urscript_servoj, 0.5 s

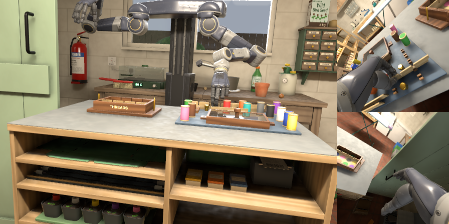R joints 79 94 -47 113 89 -97 34, 405 -310 1280, 0 0 -100, 100 0 0, 96, tips 15 -12 123, 21 106 124, 4 106 125, -13 107 122, -28 104 102. L joints 107 59 -117 119 27 -55 42, 376 337 940, 0 0 -100, -98 -20 0, 0, tips 15 -40 124, 23 -53 125, 6 -53 125, -10 -40 62, -21 -40 56. Torso joints 686. Base. Camera 1567 587 1115, -92 -36 -18, -37 93 5
servoj([1.3739, 1.6394, -0.8218, 1.9658, 1.5577, -1.7015, 0.5902]) # right
rq_move(0) # right
set_thumb([0.015, -0.012, 0.123]) # right
set_index([0.021, 0.106, 0.124]) # right
set_middle([0.004, 0.106, 0.125]) # right
set_ring([-0.013, 0.107, 0.122]) # right
set_little([-0.028, 0.104, 0.102]) # right
servoj([1.8614, 1.0310, -2.0362, 2.0804, 0.4666, -0.9638, 0.7276]) # left
rq_move(255) # left
set_thumb([0.015, -0.040, 0.124]) # left
set_index([0.023, -0.053, 0.125]) # left
set_middle([0.006, -0.053, 0.125]) # left
set_ring([-0.010, -0.040, 0.062]) # left
set_little([-0.021, -0.040, 0.056]) # left
set_torso([0.686])
set_base([0.000, 0.000, 0.0000])

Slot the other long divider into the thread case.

servoj([1.3747, 1.6398, -0.8203, 1.9660, 1.5589, -1.7022, 0.5901]) # right
servoj([1.8091, 1.1489, -1.9913, 2.1352, 0.5424, -0.9822, 0.8044]) # left
set_thumb([0.020, -0.077, 0.103]) # left
set_index([0.019, -0.033, 0.116]) # left
set_middle([0.004, -0.033, 0.113]) # left
set_ring([-0.010, -0.041, 0.057]) # left
set_little([-0.021, -0.041, 0.052]) # left
